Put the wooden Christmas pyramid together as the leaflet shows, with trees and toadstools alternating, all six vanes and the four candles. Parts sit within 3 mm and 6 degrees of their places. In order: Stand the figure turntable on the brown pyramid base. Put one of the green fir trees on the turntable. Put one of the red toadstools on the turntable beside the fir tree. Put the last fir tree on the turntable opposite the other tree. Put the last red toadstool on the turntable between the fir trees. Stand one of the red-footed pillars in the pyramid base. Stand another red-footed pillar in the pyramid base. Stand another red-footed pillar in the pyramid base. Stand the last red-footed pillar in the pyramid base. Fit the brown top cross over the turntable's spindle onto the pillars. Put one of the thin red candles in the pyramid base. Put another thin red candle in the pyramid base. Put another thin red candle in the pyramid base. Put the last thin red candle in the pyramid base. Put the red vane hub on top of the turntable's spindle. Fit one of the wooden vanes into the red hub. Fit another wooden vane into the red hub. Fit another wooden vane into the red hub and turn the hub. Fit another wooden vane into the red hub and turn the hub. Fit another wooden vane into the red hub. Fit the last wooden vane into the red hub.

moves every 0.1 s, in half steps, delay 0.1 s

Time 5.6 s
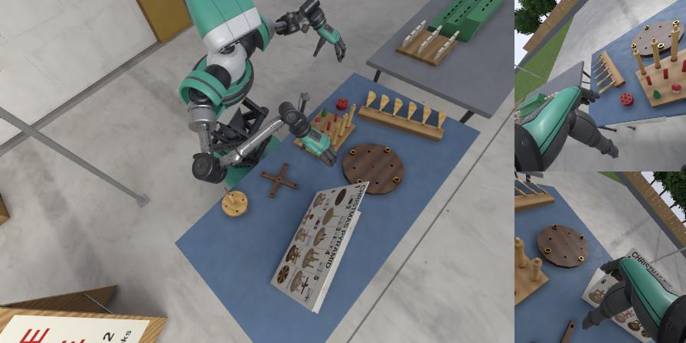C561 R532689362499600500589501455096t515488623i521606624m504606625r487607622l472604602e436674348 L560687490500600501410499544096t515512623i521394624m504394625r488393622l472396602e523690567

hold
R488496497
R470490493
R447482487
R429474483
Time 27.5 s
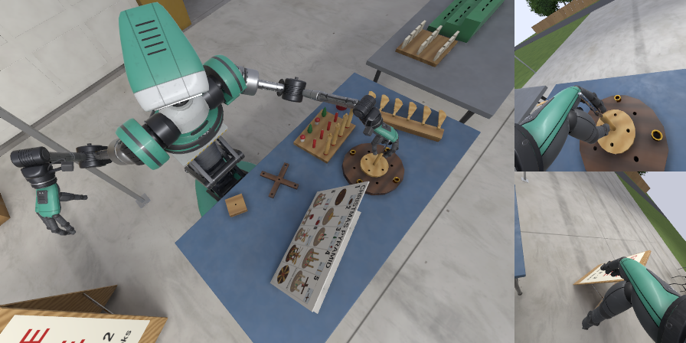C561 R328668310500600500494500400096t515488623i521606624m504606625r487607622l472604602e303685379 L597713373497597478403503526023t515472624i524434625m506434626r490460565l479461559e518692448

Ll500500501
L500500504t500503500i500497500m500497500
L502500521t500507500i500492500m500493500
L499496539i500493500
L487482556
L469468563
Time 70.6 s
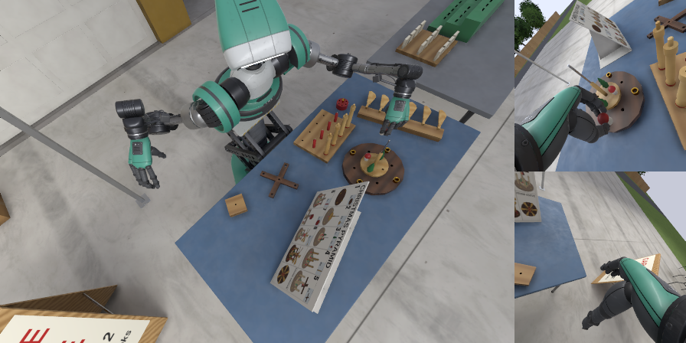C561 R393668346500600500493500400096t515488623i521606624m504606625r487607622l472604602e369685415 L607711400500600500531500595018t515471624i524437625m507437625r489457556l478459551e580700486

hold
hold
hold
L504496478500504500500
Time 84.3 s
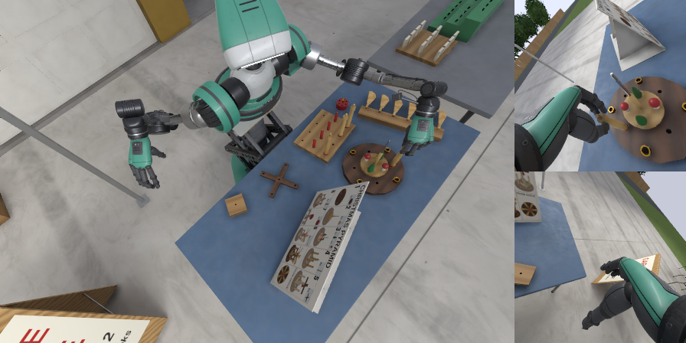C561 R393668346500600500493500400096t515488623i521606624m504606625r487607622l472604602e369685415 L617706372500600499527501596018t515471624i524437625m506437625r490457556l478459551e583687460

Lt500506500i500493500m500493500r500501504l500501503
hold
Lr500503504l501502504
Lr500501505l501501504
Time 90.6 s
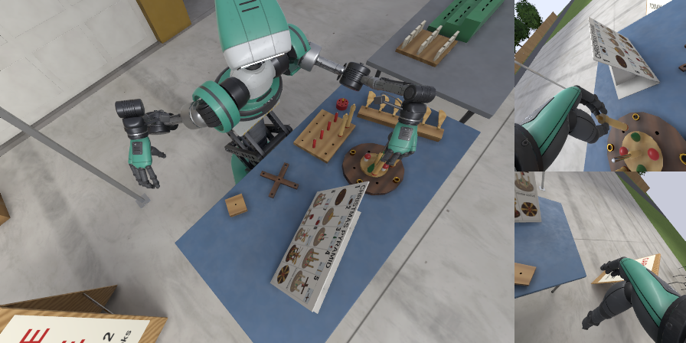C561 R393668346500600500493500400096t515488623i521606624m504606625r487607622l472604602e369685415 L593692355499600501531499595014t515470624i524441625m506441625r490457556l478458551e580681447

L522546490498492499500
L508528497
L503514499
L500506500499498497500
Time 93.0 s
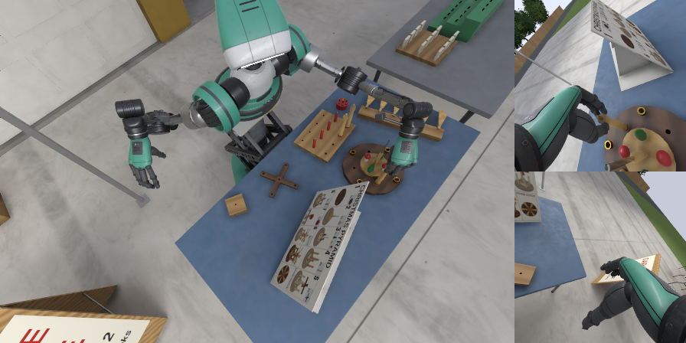C561 R393668346500600500493500400096t515488623i521606624m504606625r487607622l472604602e369685415 L597706352499600500526500596014t515470624i524441625m506441625r490457556l478458551e578686447

Lt500490498
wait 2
L500500500500502500500t500493498i499504499m500504498
Lt500498500i500501500m500501500
L500500500500502500500t500501500i500499500m500499500
Lt500501500i500499500m500498500
Lt500502500i500498500m500498500
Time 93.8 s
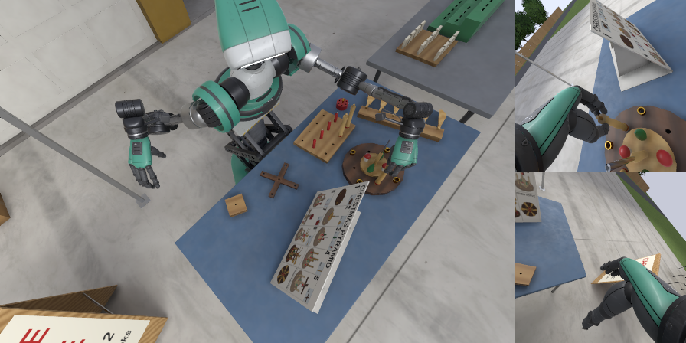C561 R393668346500600500493500400096t515488623i521606624m504606625r487607622l472604602e369685415 L597706352499600500527500596016t515472624i524440625m506440625r490457556l478458551e578686447

Lt500502500i500497500m500497500
Lt500506500i500492500m500492500r500501502l500501501
Lt500504500m500492500r500502504l500502503
Lt500502500i500495500r500501503l501502506
Lr500501506l500500504
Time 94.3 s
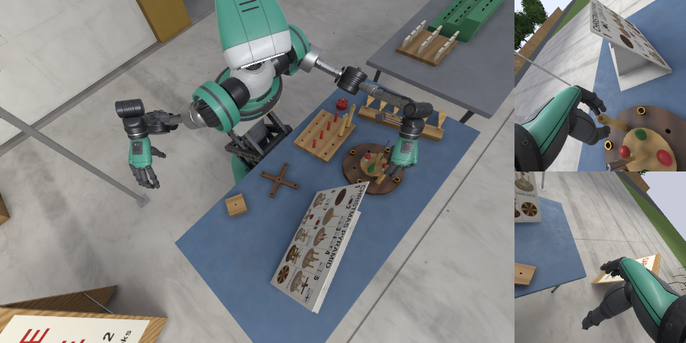C561 R393668346500600500493500400096t515488623i521606624m504606625r487607622l472604602e369685415 L597706352499600500528500596029t514476624i524433625m506432625r490458558l478459552e578686447

L500488500t501502500i500496500m500497500l500500503
L500468500i500497500r500500504
L496452505t500502500r500500502l500500502
L490450513500502500500r500500502
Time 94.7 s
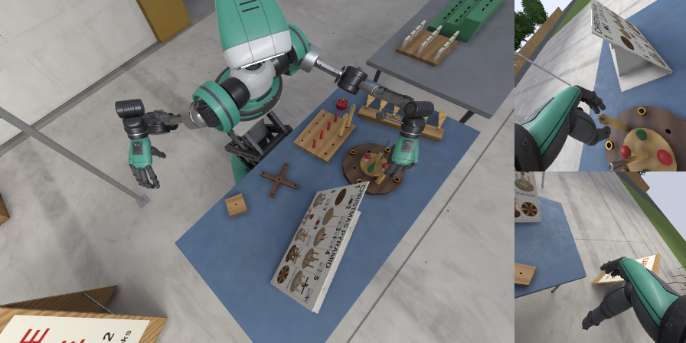C561 R393667346500600500493500400096t515488623i521606624m504606625r487607622l472604602e369685415 L597702352499600500528500596035t515478624i524428626m506428625r490459564l478460557e578684446

L475454530l501500501
L456456552500504500500l501501501e518510541
L442464573500506500500e522520558
L439470584502508501500
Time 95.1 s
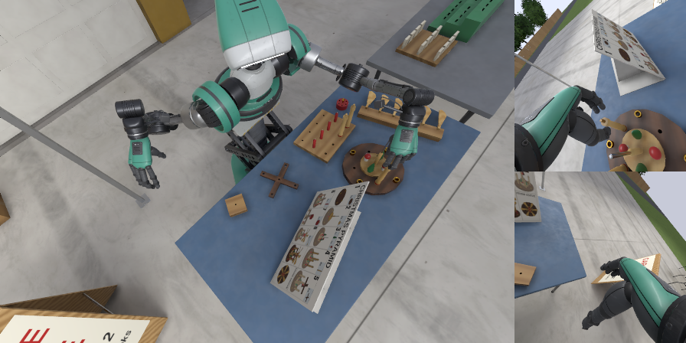C561 R393668346500600500493500400096t515488623i521606624m504606625r487607622l472604602e369685415 L593694358500600500529500596035t515479624i524428626m506428625r490459566l479460559e580684450

L440478591502508501500
L445486596502510501500
L454496600502510501500
L461502603502510501500
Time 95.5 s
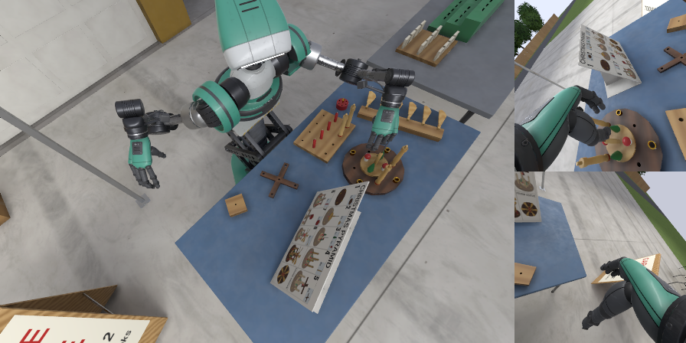C561 R393668346500600500493500400096t515488623i521606624m504606625r487607622l472604602e369685415 L581689375500600500534500594035t515479624i524428626m506428625r490459566l479461559e583689464

L469506607503508503500
L472508608503508503500
L477508608504508502500
L481510608502508501500
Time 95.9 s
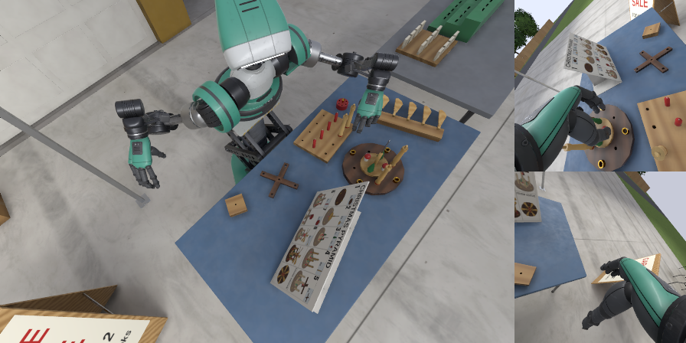C561 R393668346500600500493500400096t515488623i521606624m504606625r487607622l472604602e369685415 L574690398500600500540500592035t515479624i524428626m506428625r490459566l479461559e583694487

L487518595502506501500
L491530573502504501500
L495532544
L498522523502502501500
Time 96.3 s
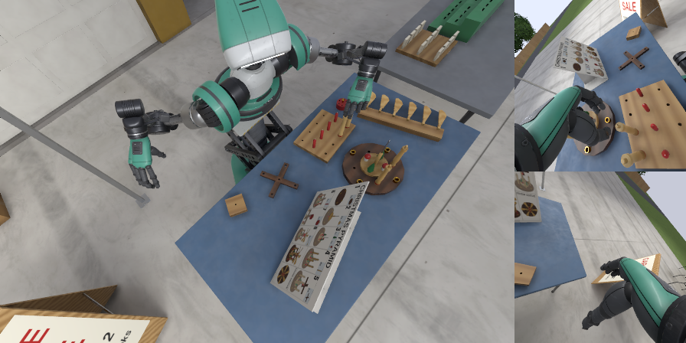C561 R393667346500600500493500400096t515488623i521606624m504606625r487607622l472604602e369685415 L571693414500600500543500590035t515479624i524428626m506428625r490459566l479461559e580694501

L500510509
L499504502
hold
L499500502
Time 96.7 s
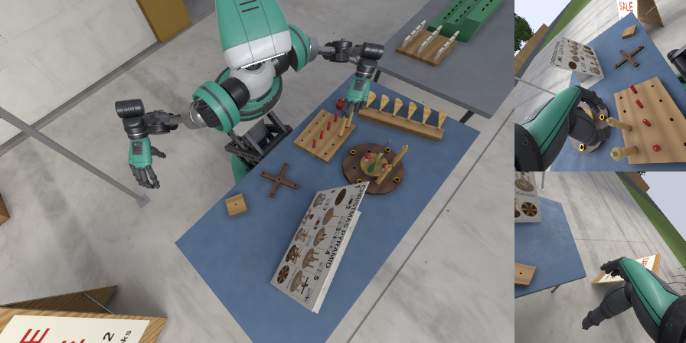C561 R393668346500600500493500400096t515488623i521606624m504606625r487607622l472604602e369685415 L571696417500600501544499590035t515479624i524428626m506428625r490459566l479461559e578695506

hold
hold
L500500500
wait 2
L500512500t500495500i500505500m500505500
L501524498499500502500
L501534498t500495500i500506500m500505500
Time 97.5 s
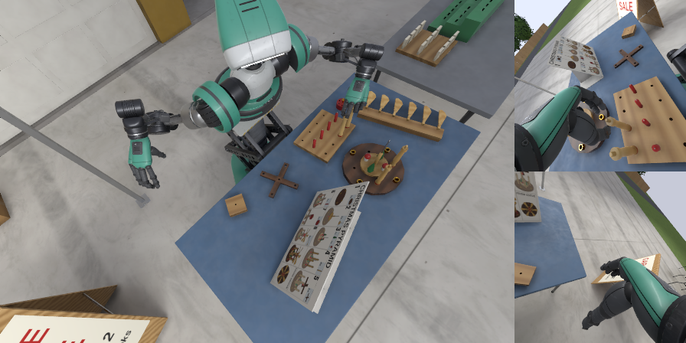C561 R393668346500600500493500400096t515488623i521606624m504606625r487607622l472604602e369685415 L571699417500600501544500590028t515475624i524432626m506432625r490459566l479461559e577696507

L500536500t500496500i500506500m500505500
L500534500t500496500i500506500m500505500
L500530500t500496500i500506500m500505500
L500520500t500496500i500506500m500505500
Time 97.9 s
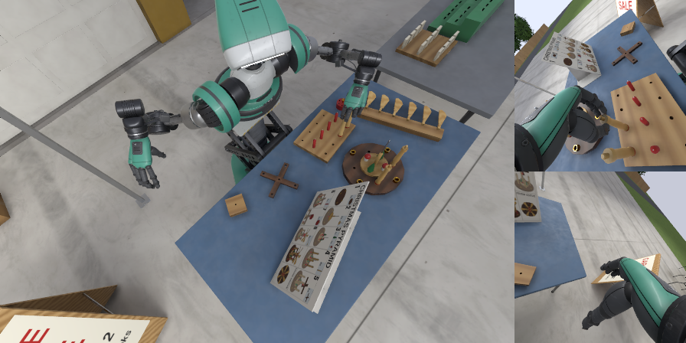C561 R393667346500600500493500400096t515488623i521606624m504606625r487607622l472604602e369685415 L571706417499600501544500590017t515470624i524439626m506438626r490459566l479461559e575698509

Lt500501500i500506500m500505500
Lt500497499i499502499m500501499
Lt501491497i499502498m500502498r500500499l500500499
Lt501486496i499503498m500503498r500500497l500500497
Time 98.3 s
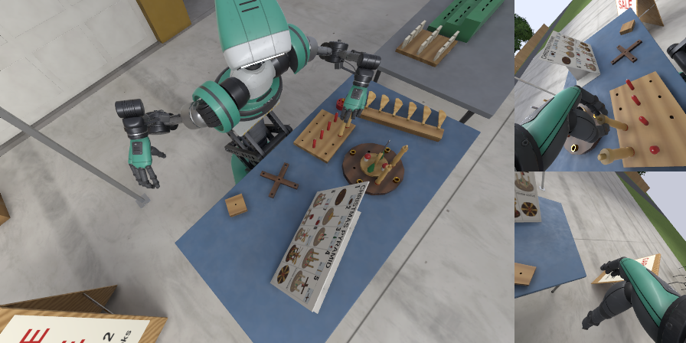C561 R393668346500600500493500400096t515488623i521606624m504606625r487607622l472604602e369685415 L571707417499600500544500590015t515471625i524442626m506440625r490459566l479461559e575698510

Lt501491498i499503499m500503499l501500497
Lr500500497
Lt500493499r500500497l501499498
Lm500504498l500500498
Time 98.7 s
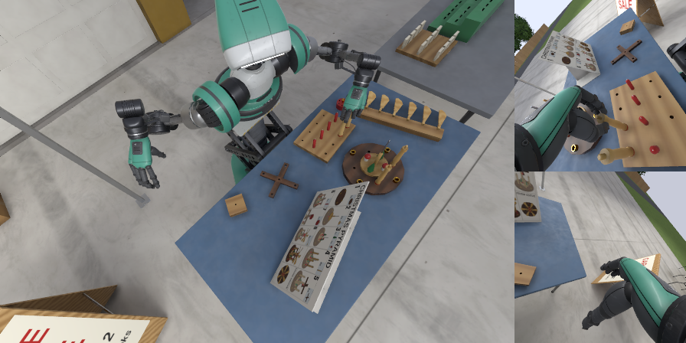C561 R393667346500600500493500400096t515488623i521606624m504606625r487607622l472604602e369685415 L571707417499600501544500590014t515469624i523441625m506439625r490460562l479460556e575698510

L500492500r500500497l500500498
L500478500l500500498
L503466499
L507460494r499499498l500499498
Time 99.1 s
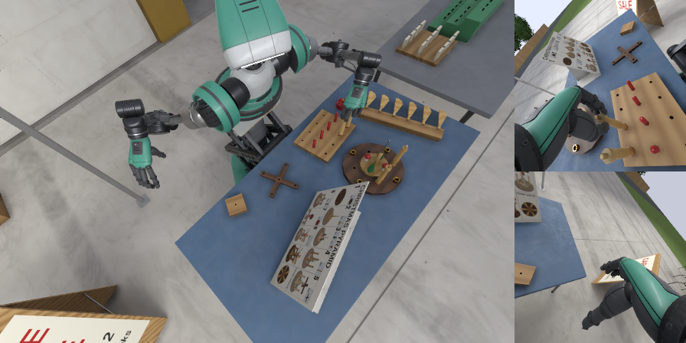C561 R393667346500600500493500400096t515488623i521606624m504606625r487607622l472604602e369685415 L571704417499600501544500590014t515469624i523441625m506439625r491460559l479460553e575698509

L523460478499502502500
L547464456499504502500
L567472436500504500500r500499499l500499499
L575480427500506500500t501491498
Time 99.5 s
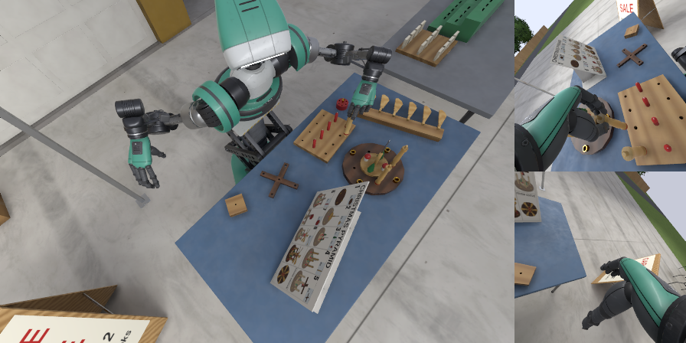C561 R393667346500600500493500400096t515488623i521606624m504606625r487607622l472604602e369685415 L577697412498600500545500589014t515469625i523441625m506439625r490459557l478459552e580695501

L579488424500506500500t501490497i500505498m500505498r500499499
L577498423499506497500t501489496r500499499
L565512435499506497500
L543526454t501490497
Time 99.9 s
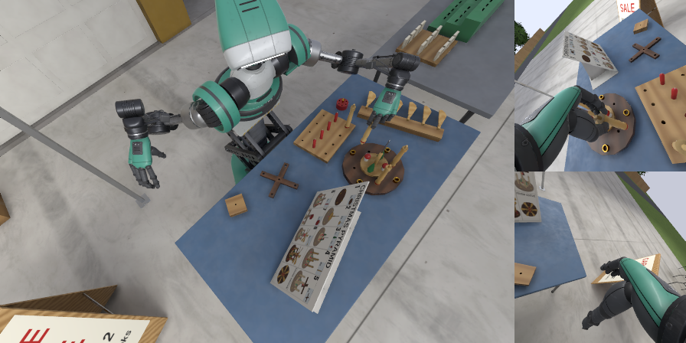C561 R393668346500600500493500400096t515488623i521606624m504606625r487607622l472604602e369685415 L594696395498600501550500587013t515468624i524441625m507439625r490458556l478458551e585692479

L525530474
L512522488
L506510496498500499500
hold
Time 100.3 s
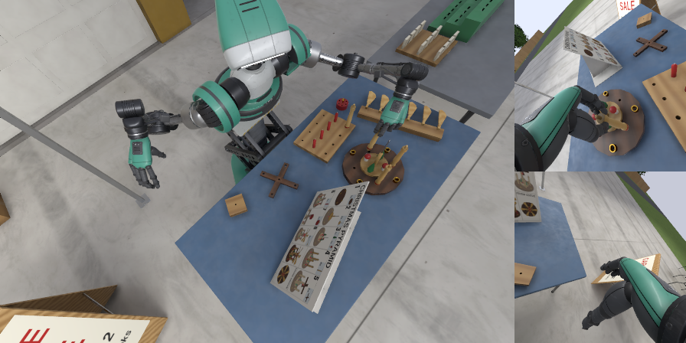C561 R393667346500600500493500400096t515488623i521606624m504606625r487607622l472604602e369685415 L597700392498600501550500587013t515469624i524441625m507439625r490457556l478458551e584692476

hold
L500500500
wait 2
L500502500499500497500
L499504502496500494500
L499508502t501492498i499504499
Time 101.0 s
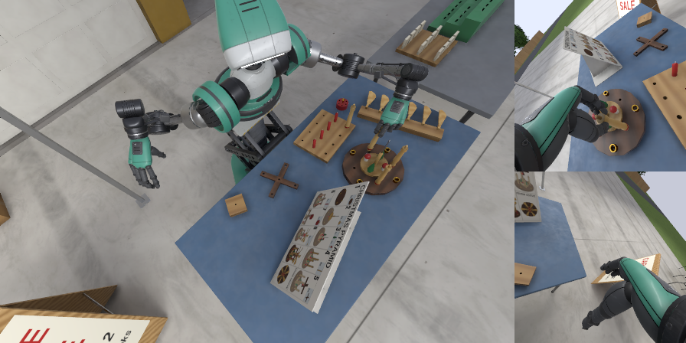C561 R393668346500600500493500400096t515488623i521606624m504606625r487607622l472604602e369685415 L597701391499600500550500586013t515469624i524441625m507439625r490457556l478458551e584693477

L499508502
L500508500t501493498i499503499m499504498
L500510500
L500510500
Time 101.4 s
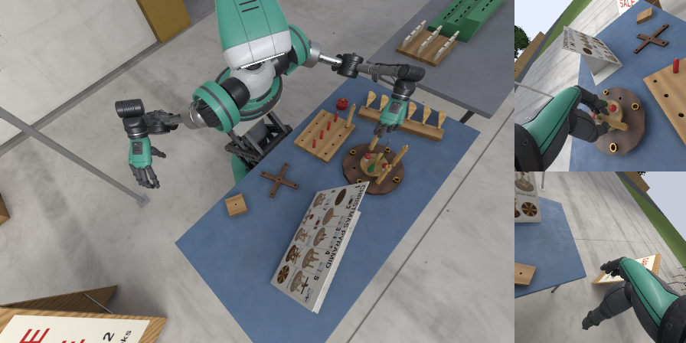C561 R393667346500600500493500400096t515488623i521606624m504606625r487607622l472604602e369685415 L597702392501600499550500587014t515469624i524441625m506439625r490457556l478458551e584694478

L500512500m500504499
L500510500
L500512500
L500510500
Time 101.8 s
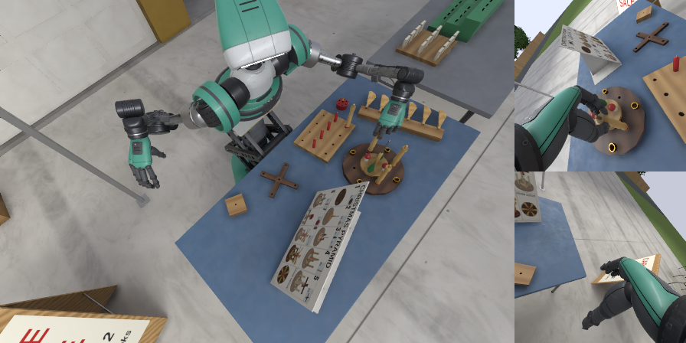C561 R393667346500600500493500400096t515488623i521606624m504606625r487607622l472604602e369685415 L598705392501600499550500586014t515469624i524441625m506439625r490457556l478458551e583695479

L500508500
hold
hold
hold
L500500500500502500500t500497499i500501499m500502499
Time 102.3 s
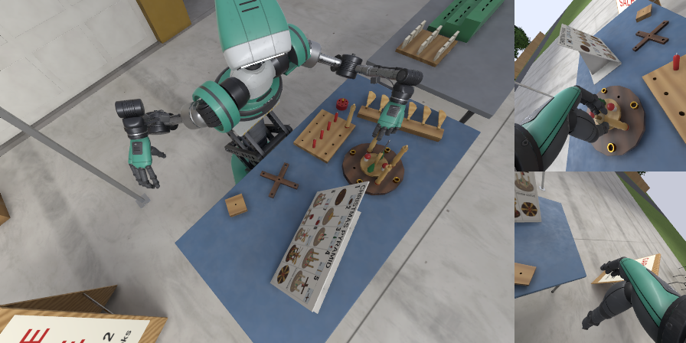C561 R393668346500600500493500400096t515488623i521606624m504606625r487607622l472604602e369685415 L598706392501600499550500586014t515469624i524441625m506439625r490457556l478458551e583695479

L500500500500504500500t500501500i500499500m500499500
hold
Lt500501500i500498500m500498500
Lt500502500i500498500m500498500
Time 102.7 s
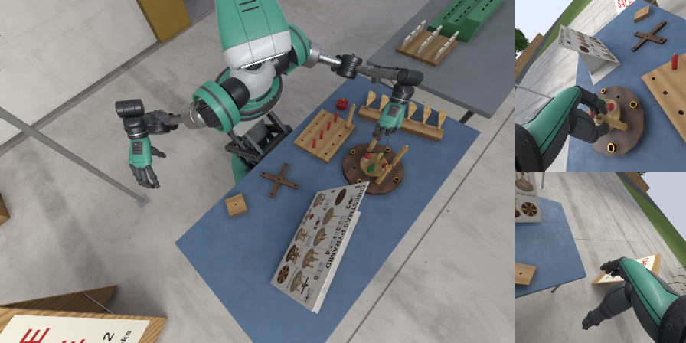C561 R393668346500600500493500400096t515488623i521606624m504606625r487607622l472604602e369685415 L598706392501600499552500586016t515470624i524440625m506438625r490457556l478458551e583695479

Lt500504500i500497500m500497500
Lt500506500i500492500m500493500r500502503l500501501
Lt500504500r500502506l501502505
Lr500502506l500501504
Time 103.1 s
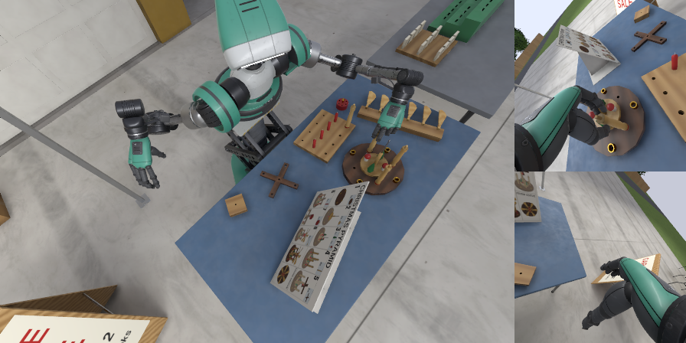C561 R393668346500600500493500400096t515488623i521606624m504606625r487607622l472604602e369685415 L598706392501600499552500586027t515475624i524434625m506432625r490459558l478459552e583695479

L500488500t500503500i499495500m500497500r500500503l500501502
L499468502r500500502l500500502
L497452507r500500502
L492448516r500500502
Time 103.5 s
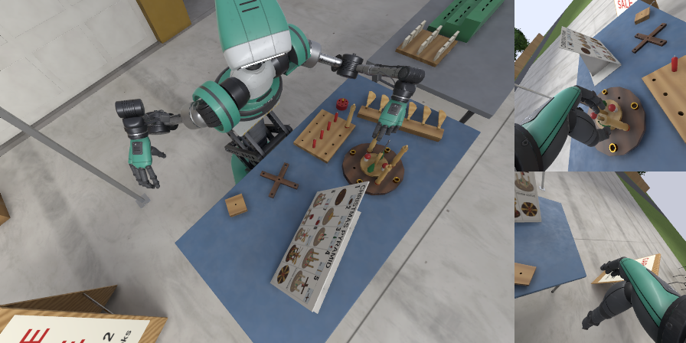C561 R393667346500600500493500400096t515488623i521606624m504606625r487607622l472604602e369685415 L597701392501600499552500586035t515478624i523428625m506428625r490460563l478460556e584693478

L484454539r500500502l500500502
L475462570502496501500r500500502
L464472593502492501500
L455482603503490503500l501500501
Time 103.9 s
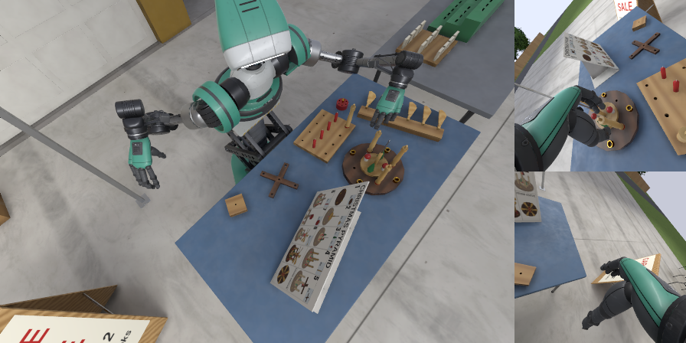C561 R393668346500600500493500400096t515488623i521606624m504606625r487607622l472604602e369685415 L594694401502600499550500587036t515479624i523427625m506428625r490460565l478460558e584692483

L452490604503492503500
L453496602503492503500
L459508589503494503500l500501501
L469526567
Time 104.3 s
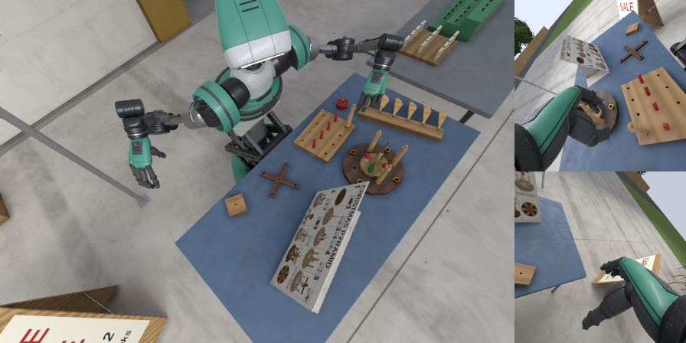C561 R393668346500600500493500400096t515488623i521606624m504606625r487607622l472604602e369685415 L584692422501600499545500589036t515479624i523427625m506428625r490460566l479460559e580691505

L483530543
L493522521
L497510507
hold
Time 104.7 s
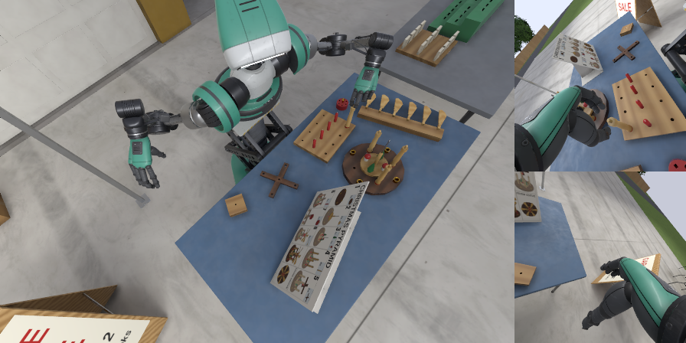C561 R393667346500600500493500400096t515488623i521606624m504606625r487607622l472604602e369685415 L581696429500600500544500590036t515479624i523427625m506428625r490460566l479461560e574693516

hold
hold
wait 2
L500520500500498500500t500496500i500504500m500505500
L499540502
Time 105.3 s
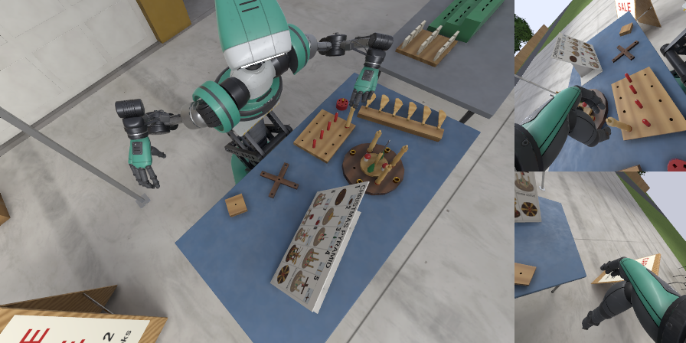C561 R393667346500600500493500400096t515488623i521606624m504606625r487607622l472604602e369685415 L581697429499600500544500590036t515479624i523428625m506428625r490460566l479461560e574693516

L499550502502498501500i500504500m500505500
L502546501t500497500i500504500m500505500
L500530500t500497500m500505500
L500512500i500504500m500505500
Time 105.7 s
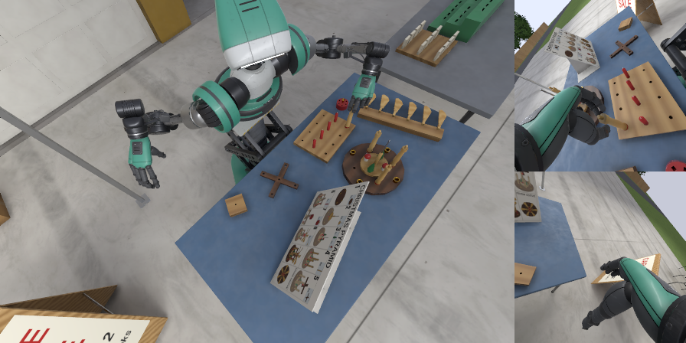C561 R393668346500600500493500400096t515488623i521606624m504606625r487607622l472604602e369685415 L581707430499600501543499590023t515473624i523434625m506436625r490460566l479461560e570698518

Lt500497500i500504500m500505500
Lt500497500i500504500m500505500
Lt500497500i500504500m500505499
Lt500501500i500504500m500500499
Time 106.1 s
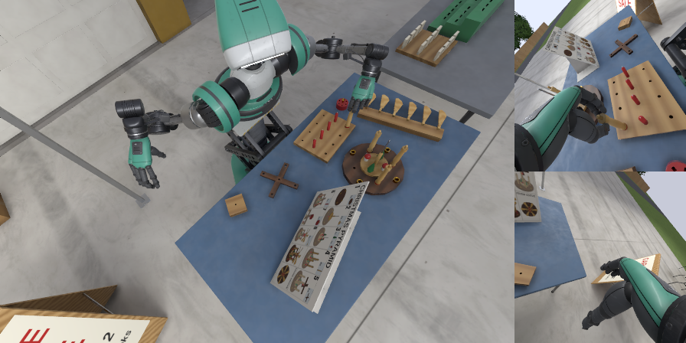C561 R393667346500600500493500400096t515488623i521606624m504606625r487607622l472604602e369685415 L581707430499600501543499590017t515471624i523438625m506441626r490460566l479461560e570698518

Li500504500
Lt500499500i501500500m500501500
Lt500493499i500500499m500503500l500500499
Lt501489498i499502499m500504499r500500497l501500497
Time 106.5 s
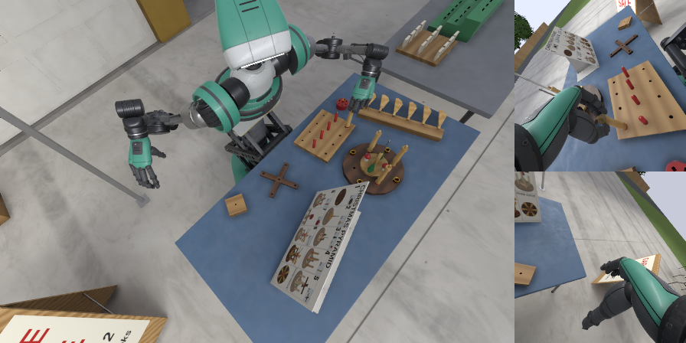C561 R393668346500600500493500400096t515488623i521606624m504606625r487607622l472604602e369685415 L581707430499600501543499590016t515472624i524440625m506441625r490460566l478461560e570698518

Lt501491498m500504498
Lt500492498i499504499m500505498r500500497l501499497
Li499505499r500500497l501499497
L500492500r500500497
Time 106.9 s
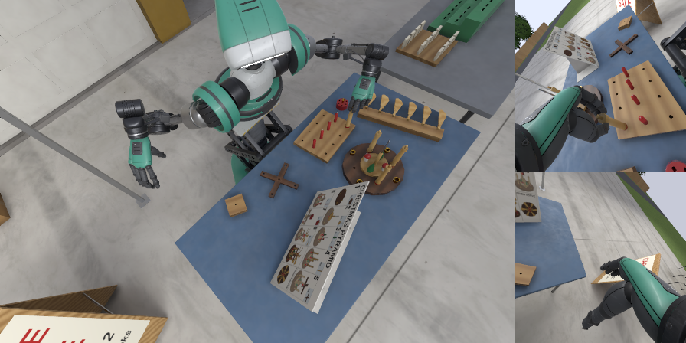C561 R393668346500600500493500400096t515488623i521606624m504606625r487607622l472604602e369685415 L581707430499600501543499590014t516470624i523440625m506442625r490460563l479461556e570698518

L500480500t500492498m500505498r500500497l500500498
L499468497t500491498r500500497l500500498
L500460491l500500498
L502458472500504500500r500499498l500499498
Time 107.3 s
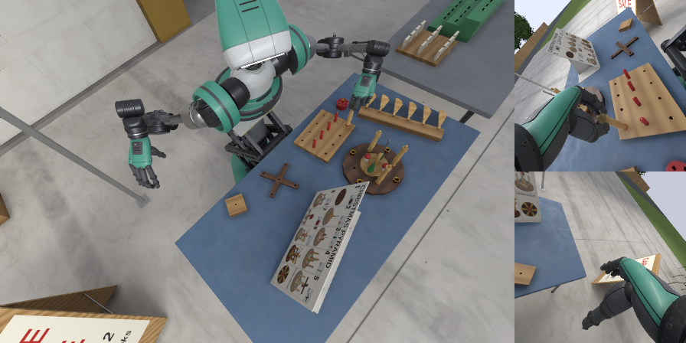C561 R393667346500600500493500400096t515488623i521606624m504606625r487607622l472604602e369685415 L581703429499600501543499590014t515470624i523440625m506442625r490460559l479460553e571696517

L503456442500510500500e548472438
L503460418500514500500t501489497i500505498m500506497e551488403
L503464402498518499500r499499499l500499499e543502377
L502472395498520499500i499505498
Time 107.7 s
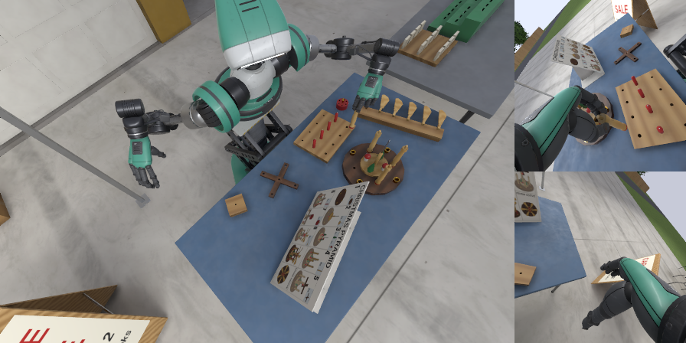C561 R393668346500600500493500400096t515488623i521606624m504606625r487607622l472604602e369685415 L582694415499600502551499586014t516470624i524441625m507442625r490459557l479459551e582692499

L499478392498520499500r500499499
L496490390498520499500
L493502391498520499500
L490514392498520499500r499498499
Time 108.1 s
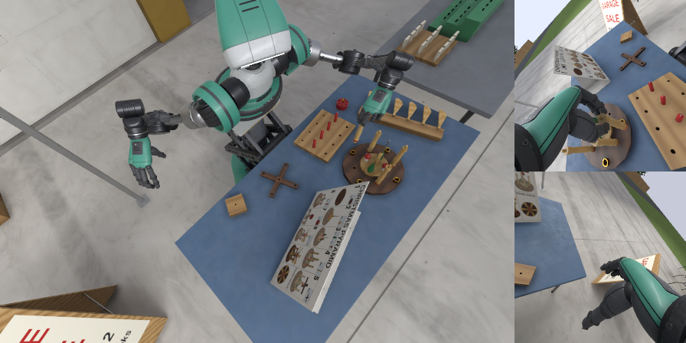C561 R393667346500600500493500400096t515488623i521606624m504606625r487607622l472604602e369685415 L581691396499600502561499579014t516470624i524440625m507442625r490458556l478458551e585691480

L487522395497518501500
L485530407497514501500
L489538433498508499500
L493536462
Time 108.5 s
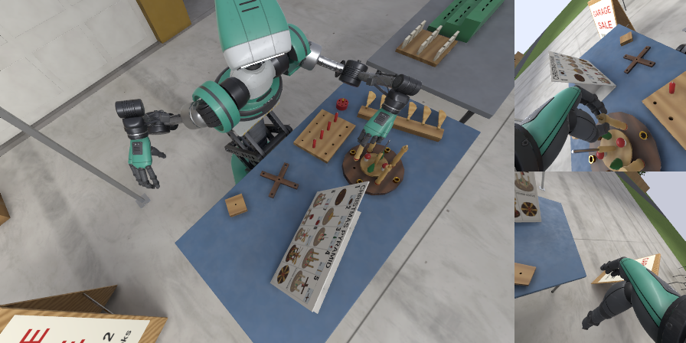C561 R393668346500600500493500400096t515488623i521606624m504606625r487607622l472604602e369685415 L579696376499600502570499571014t516470624i523440625m507442625r490457556l478458551e583689461

L499524482
L501512494
hold
L498502499
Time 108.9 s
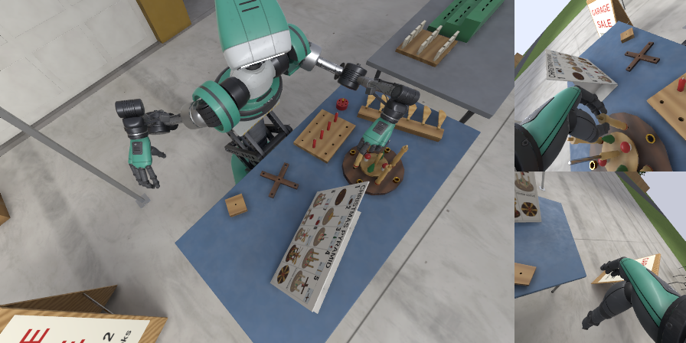C561 R393667346500600500493500400096t515488623i521606624m504606625r487607622l472604602e369685415 L579700372499600502570499571014t516470624i523440625m507442625r490457556l478458551e581690457

hold
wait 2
L501500498
L498504495503502499500
L496506494503502497500
